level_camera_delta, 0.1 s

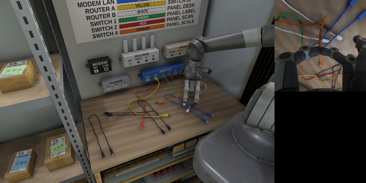R 286 614 825, -6 100 -5, -12 -5 -99, 0, tips 0 -13 158, 30 94 176, 0 7 160, -30 95 176. Base. Camera 711, -2 59 81, 100 4 0

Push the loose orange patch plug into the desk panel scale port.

R519521500500501500500t500507496i500500500m500488493r500500500 B500500500
